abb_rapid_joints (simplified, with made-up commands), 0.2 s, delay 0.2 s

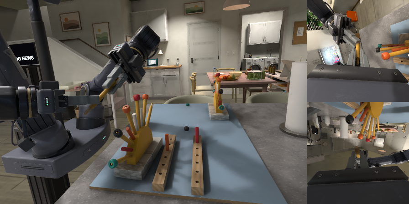R joints 43 4 -8 107 67 87 -137, 405 -340 260, 65 75 -15, -76 62 -18, 11. L joints -27 60 39 48 3 66 21, 435 -298 283, -28 -78 -56, 30 48 -82, 11. Torso joints 529. Base. Camera 669 -749 361, -25 94 -25, 97 24 -7
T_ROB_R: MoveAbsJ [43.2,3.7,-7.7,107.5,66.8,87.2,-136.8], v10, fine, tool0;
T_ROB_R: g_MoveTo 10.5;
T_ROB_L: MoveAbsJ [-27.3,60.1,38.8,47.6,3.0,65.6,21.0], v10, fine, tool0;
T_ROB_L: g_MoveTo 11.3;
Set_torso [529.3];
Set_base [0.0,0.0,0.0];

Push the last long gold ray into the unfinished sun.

T_ROB_R: MoveAbsJ [43.2,3.7,-7.6,107.4,66.8,87.1,-136.6], v10, fine, tool0;
T_ROB_R: g_MoveTo 30.5;
T_ROB_L: MoveAbsJ [-27.5,60.1,38.7,47.4,3.0,65.8,21.2], v10, fine, tool0;
T_ROB_L: g_MoveTo 0.0;
